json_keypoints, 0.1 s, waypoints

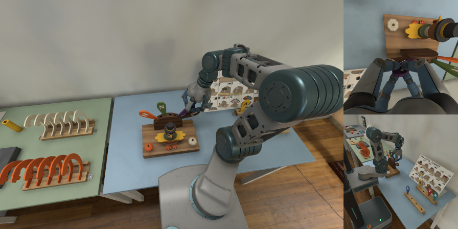R 430 5 200, 2 23 -97, 69 71 18, 13, tips 0 -16 157, 16 0 157, 0 16 156, -14 0 157. Base. Head -7 54. Camera 12 153 742, 58 -8 -81, -13 -99 0
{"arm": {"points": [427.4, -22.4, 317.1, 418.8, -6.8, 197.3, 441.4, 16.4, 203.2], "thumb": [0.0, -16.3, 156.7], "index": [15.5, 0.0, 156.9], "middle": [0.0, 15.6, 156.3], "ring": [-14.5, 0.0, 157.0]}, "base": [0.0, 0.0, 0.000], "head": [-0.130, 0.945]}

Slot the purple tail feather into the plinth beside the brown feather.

{"arm": {"points": [427.6, -21.0, 315.9, 417.9, -5.7, 196.0, 442.0, 18.6, 202.2], "thumb": [0.0, -18.3, 156.7], "index": [17.6, 0.0, 157.0], "middle": [0.0, 17.6, 156.3], "ring": [-16.5, 0.0, 157.0]}, "base": [-0.2, 0.0, 0.000], "head": [-0.128, 0.940]}
